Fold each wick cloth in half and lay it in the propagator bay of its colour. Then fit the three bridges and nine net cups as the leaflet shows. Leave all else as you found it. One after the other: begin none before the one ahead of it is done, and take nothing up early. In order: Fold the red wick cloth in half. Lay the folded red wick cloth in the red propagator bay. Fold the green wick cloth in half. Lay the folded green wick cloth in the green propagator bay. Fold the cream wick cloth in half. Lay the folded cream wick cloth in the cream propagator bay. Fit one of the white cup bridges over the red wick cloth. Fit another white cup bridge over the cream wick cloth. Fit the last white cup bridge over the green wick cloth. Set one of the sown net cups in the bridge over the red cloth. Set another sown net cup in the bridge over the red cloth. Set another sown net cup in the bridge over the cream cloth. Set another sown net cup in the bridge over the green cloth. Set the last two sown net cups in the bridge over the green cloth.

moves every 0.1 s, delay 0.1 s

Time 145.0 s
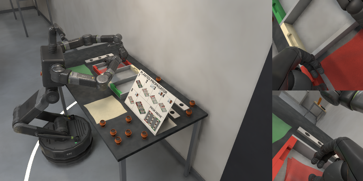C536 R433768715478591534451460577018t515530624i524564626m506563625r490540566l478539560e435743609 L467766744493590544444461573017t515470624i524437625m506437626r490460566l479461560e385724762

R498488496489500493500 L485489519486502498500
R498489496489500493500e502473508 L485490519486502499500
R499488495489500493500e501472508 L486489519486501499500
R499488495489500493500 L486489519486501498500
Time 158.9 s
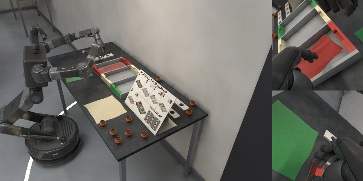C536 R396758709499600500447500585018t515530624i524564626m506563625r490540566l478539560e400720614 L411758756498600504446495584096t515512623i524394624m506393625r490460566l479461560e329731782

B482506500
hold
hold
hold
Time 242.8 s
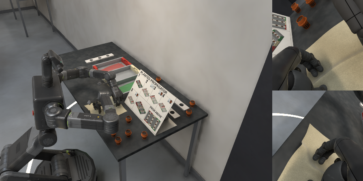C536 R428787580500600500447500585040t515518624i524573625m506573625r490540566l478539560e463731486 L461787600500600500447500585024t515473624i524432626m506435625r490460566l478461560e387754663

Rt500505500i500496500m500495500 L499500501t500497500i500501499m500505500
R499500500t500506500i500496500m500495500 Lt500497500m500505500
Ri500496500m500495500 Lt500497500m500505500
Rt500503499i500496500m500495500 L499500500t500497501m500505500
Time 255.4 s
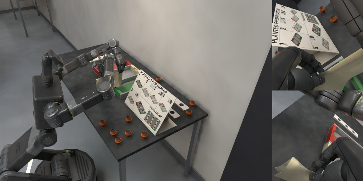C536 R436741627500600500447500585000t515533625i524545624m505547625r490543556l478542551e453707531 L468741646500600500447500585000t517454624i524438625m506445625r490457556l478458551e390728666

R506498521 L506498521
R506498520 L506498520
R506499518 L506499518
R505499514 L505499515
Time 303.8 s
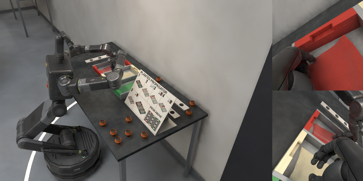C536 R456756669500600500447500585016t515531624i524562625m506562625r490540566l479539560e462718574 L451785752497600497429496430071t515512623i515395624m506457574r490460566l479461560e358747753

L497499501i500498499
hold
L498499501
L498499501i501500500
Li501501501
hold
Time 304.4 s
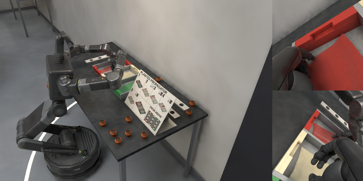C536 R456756669500600500447500585016t515531624i524562625m506562625r490540566l479539560e462718574 L451785752497600497428495431072t515512623i515392623m506457574r490460566l479461560e357746753

Li500502501
Li500502500
L498499501500499501500
L498499500501499502500
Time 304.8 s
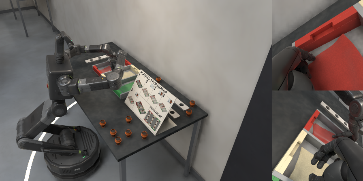C536 R456756669500600500447500585016t515531624i524562625m506562625r490540566l479539560e462718574 L451785752497600497428495431072t515512623i515393623m506457574r490460566l479461560e357746753

L499499500502499503500i500501500
L499499500503500503500i500503501
L500499499504500504500i500505502
L500499498504500505500i500507502
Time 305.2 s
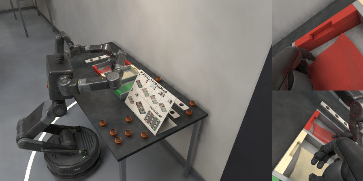C536 R456756669500600500447500585016t515531624i524562625m506562625r490540566l479539560e462718574 L451785752493600500428495430072t515512623i515394623m506457574r490460566l479461560e359746753

L501500498504500506500i500508502
L501500497504500506500i500508502
L501500497505500506500i501507502
L501500497505500506500i501508502
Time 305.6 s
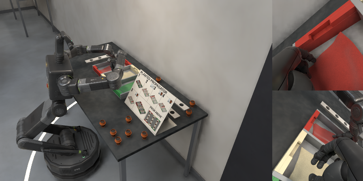C536 R456756669500600500447500585016t515531624i524562625m506562625r490540566l479539560e462718574 L451785753486599506429494430069t515512623i515399624m506457574r490460566l479461560e363746752

L500501497504500506500
L499501497504501506500i501507502
L499500497504501506500
L499500498504501506500
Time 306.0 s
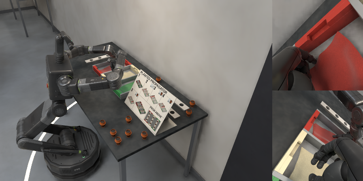C536 R456756669500600500447500585016t515531624i524562625m506562625r490540566l479539560e462718574 L451785752480597512429494430067t515512623i515403626m506457574r490460566l479461560e367746751

L499501498504500506500
L499501499504500506500i501502500
L498500500
Li501500500
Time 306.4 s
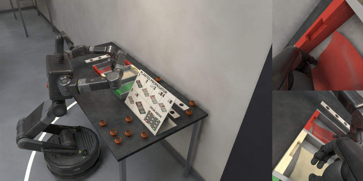C536 R456756669500600500447500585016t515531624i524562625m506562625r490540566l479539560e462718574 L451785753473595518429494430065t515512623i515406627m506457574r490460566l479461560e371745750

L497499500500501501500i501499500
L497499501i501499500
L497499501i501499500
L498499501
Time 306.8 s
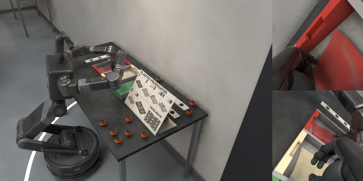C536 R456756669500600500447500585016t515531624i524562625m506562625r490540566l479539560e462718574 L450784753472594520429493430066t515512623i516405626m506457574r490460566l479461560e370745750

Li500499500
L498499500
Li500499500
L499499500
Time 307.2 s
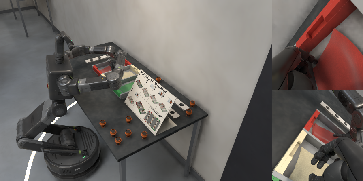C536 R456756669500600500447500585016t515531624i524562625m506562625r490540566l479539560e462718574 L449784754471594520429493430067t515512623i516404626m506457574r490460566l479461560e370745750

Li499499499
Li499498499
hold
hold
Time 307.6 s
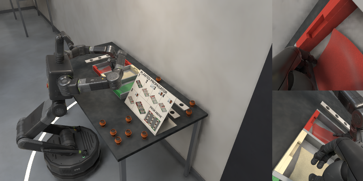C536 R456756669500600500447500585016t515531624i524562625m506562625r490540566l479539560e462718574 L449784754471594519429493430067t515512623i516403626m506457574r490460566l479461560e370745750

hold
hold
Li500501500
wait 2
Li500501501
Li500502501
hold
Li501502500
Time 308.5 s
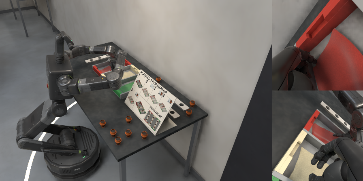C536 R456756669500600500447500585016t515531624i524562625m506562625r490540566l479539560e462718574 L449784754471594519429493430066t515512623i515404626m506457574r490460566l479461560e370745750

Li501501500
Li501500500
hold
hold
hold
Li500499500
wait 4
Li500499499
hold
Li500498499
Li500499500
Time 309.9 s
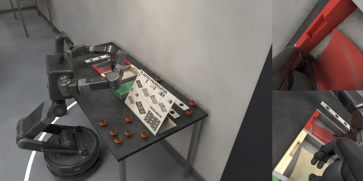C536 R456756669500600500447500585016t515531624i524562625m506562625r490540566l479539560e462718574 L449785754471594519429493430067t515512623i516402625m506457574r490460566l479461560e370745750

hold
Li500501501
L499498499i500502501
L500496499
L500494498i500502500
L500493498i500499500
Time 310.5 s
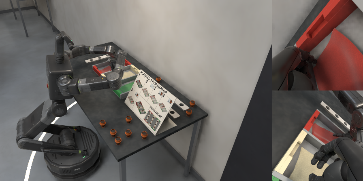C536 R456756669500600500447500585016t515531624i524562625m506562625r490540566l479539560e462718574 L449784754471594519429493430067t515512623i515403626m506457574r490460566l479461560e370745750

L500492498i500493498
L500490498i500491498
L500489498
L499488497500500499500
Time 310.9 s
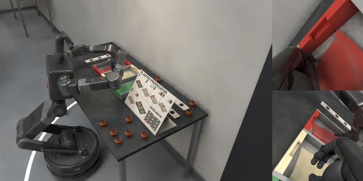C536 R456756669500600500447500585016t515531624i524562625m506562625r490540566l479539560e462718574 L449782754471594519429493430070t515512623i515398625m506457574r490460566l479461560e370744750

L499486497499501498500
L498484498497503497500
L498482498496505496500
L498481498496505496500
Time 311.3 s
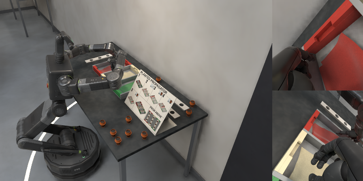C536 R456756669500600500447500585016t515531624i524562625m506562625r490540566l479539560e462718574 L449777753474595518427493432071t515512623i515395624m506457574r490460566l479461560e369743751

L497481498497505496500
L497482499497504496500
L496484499497506496500
L496486500496510497500
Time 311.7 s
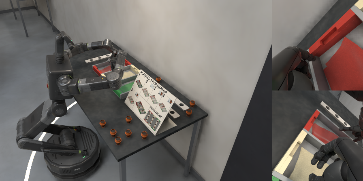C536 R456756669500600500447500585016t515531624i524562625m506562625r490540566l479539560e462718574 L449770753480597515423494437071t515512623i515395624m506457574r490460566l479461560e366741752

L494490500497513498500
L493493501497515499500
L493494502497517500500
L493494503497517500500
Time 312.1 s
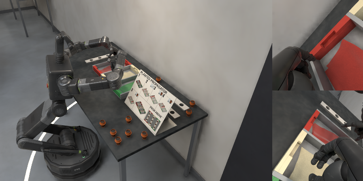C536 R456756669500600500447500585016t515531624i524562625m506562625r490540566l479539560e462718574 L447766753485598514413494450071t515512623i515395624m506457574r490460566l479461560e360740754

L493495503498517500500
L493495502498517499500
L492495503497517500500
L492496503497517500500
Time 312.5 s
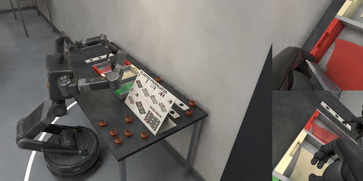C536 R456756669500600500447500585016t515531624i524562625m506562625r490540566l479539560e462718574 L445765755489598513404493473071t515512623i515395624m506457574r490460566l479461560e353739756

L493495503497517500500e487495502
L493495502498517499500
L493495502498516499500
L492496502497517500500
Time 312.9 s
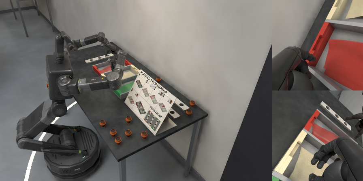C536 R456756669500600500447500585016t515531624i524562625m506562625r490540566l479539560e462718574 L442763756492599512400492496071t515512623i515395624m506457574r490460566l479461560e348737756

L493496503497517500500
L493495503497517500500
L493495503498517500500
L492495503498517500500
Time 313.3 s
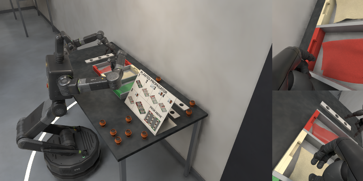C536 R456756669500600500447500585016t515531624i524562625m506562625r490540566l479539560e462718574 L440762757495599510402493519071t515512623i515395624m506457574r490460566l479461560e346737757

L492495503498517499500
L492495502497517500500
L493496502497517500500
L494495502497517500500
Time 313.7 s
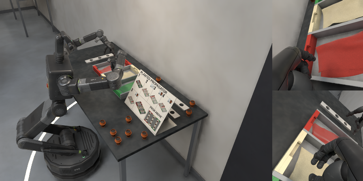C536 R456756669500600500447500585016t515531624i524562625m506562625r490540566l479539560e462718574 L437761759497600508409494542071t515512623i515395624m506457574r490460566l479461560e346737757

L493495503498517500500
L493495503498517500500
L492495503498517500500
L493495503497517500500
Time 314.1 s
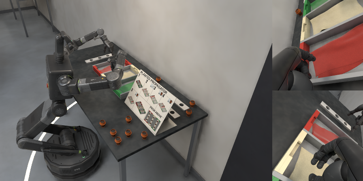C536 R456756669500600500447500585016t515531624i524562625m506562625r490540566l479539560e462718574 L434760760499600505422496562071t515512623i515395624m506457574r490460566l479461560e349737756

L493495502498516500500
L494496502498515500500
L494496502498513500500
L495497501498511500500
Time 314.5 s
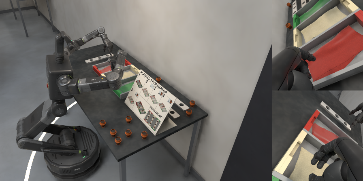C536 R456756669500600500447500585016t515531624i524562625m506562625r490540566l479539560e462718574 L432758762500600501437499578071t515512623i515395624m506457574r490460566l479461560e353737756

L497497500499507500500
hold
hold
hold
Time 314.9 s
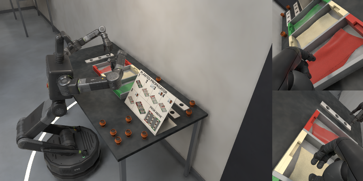C536 R456756669500600500447500585016t515531624i524562625m506562625r490540566l479539560e462718574 L431758762500600499446501584071t515512623i515395624m506457574r490460566l479461560e356737755

Lm500500501
Li502500500m499499511
Li505499500m499491532
Li507499500m499462547
Li506499500m501440539
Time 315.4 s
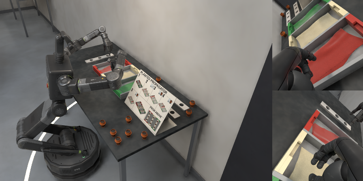C536 R456756669500600500447500585016t515531624i524562625m506562625r490540566l479539560e462718574 L431758762500600499446501584073t515512623i519394624m505454596r490460566l479461560e356737755

Lm501453519
Lm501471502
Lm500488499
Lm500493500
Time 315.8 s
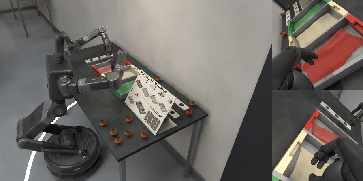C536 R456756669500600500447500585016t515531624i524562625m506562625r490540566l479539560e462718574 L431758762500600499446500584096t515512623i523394624m506399625r490460566l479461560e356737755

L498499500t500495501i500509501m500506500
L495500503t500489501m500512500
L492501508t500492501i500508501m500512500
L489501512t500494500i500506500m500505500
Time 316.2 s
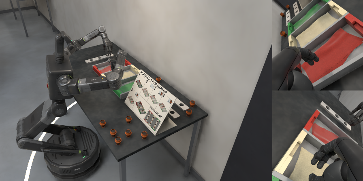C536 R456756669500600500447500585016t515531624i524562625m506562625r490540566l479539560e462718574 L430758763500600500446500584087t515505624i523402625m506404625r490460566l479461560e355737755

L487502514t500499500i500502500m500501500
L486502516t500489501i500506501m500505500r500500499l500499499
L485503517t500497500i500502500m500501500r500501500e494495502
L484502517t500492501i500505501m500504500r500500499l500500499
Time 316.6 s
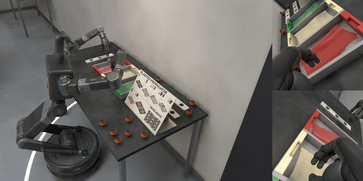C536 R456756669500600500447500585016t515531624i524562625m506562625r490540566l479539560e462718574 L425760770500600499446501584075t515498625i523407626m506409625r490460566l479461559e353737756

L484502517t500503499i500500499m500498500r500500501l500500501
L485502517
L485503517
L485503516t500501500i500499500
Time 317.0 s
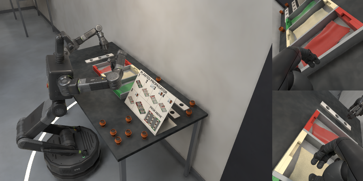C536 R456756669500600500447500585016t515531624i524562625m506562625r490540566l479539560e462718574 L419761777500600499446501584075t515498624i523409625m506408625r490460566l479461560e351735756

L485503516
L486504515
L487506513
L488508511
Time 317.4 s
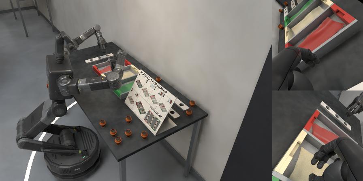C536 R456756669500600500447500585016t515531624i524562625m506562625r490540566l479539560e462718574 L413763784500600499446501584076t515498624i523408625m506407625r490460567l479461560e350735757

L489510510
L490511509
L491511507
L491511507
